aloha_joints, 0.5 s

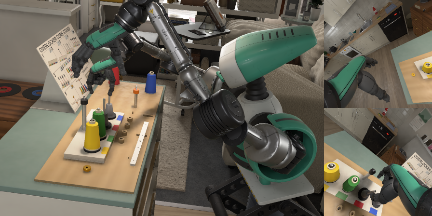R joints 110 53 -67 104 66 -98 58, 576 -230 1041, 0 0 -100, 97 -25 0, 33, tips 15 14 124, 15 79 126, 6 44 74, -10 40 66, -21 39 59. L joints 136 22 -67 62 76 -106 37, 584 121 1251, 0 0 -100, -100 0 0, 96, tips 15 12 123, 21 -106 124, 4 -106 125, -13 -107 122, -28 -104 102. Torso joints 152. Base. Camera 602 1126 1627, -17 -89 -43, -99 15 8
[2.378, 0.385, -1.177, 1.085, 1.323, -1.845, 0.652, 1.00, 0.015, 0.012, 0.123, 0.021, -0.106, 0.124, 0.004, -0.106, 0.125, -0.013, -0.107, 0.122, -0.028, -0.104, 0.102, 1.920, 0.929, -1.173, 1.818, 1.157, -1.717, 1.019, 0.34, 0.015, 0.014, 0.124, 0.015, 0.079, 0.126, 0.006, 0.044, 0.074, -0.010, 0.040, 0.066, -0.021, 0.039, 0.059, 0.152, 0.000, 0.000, 0.000]

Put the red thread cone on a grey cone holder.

[2.369, 0.388, -1.179, 1.093, 1.323, -1.841, 0.655, 1.00, 0.015, 0.012, 0.123, 0.021, -0.106, 0.124, 0.004, -0.106, 0.125, -0.013, -0.107, 0.122, -0.028, -0.104, 0.102, 1.873, 1.194, -1.155, 1.836, 1.137, -1.700, 0.992, 0.34, 0.015, 0.014, 0.124, 0.015, 0.080, 0.126, 0.006, 0.044, 0.074, -0.010, 0.040, 0.066, -0.021, 0.039, 0.059, 0.155, 0.000, 0.000, 0.000]
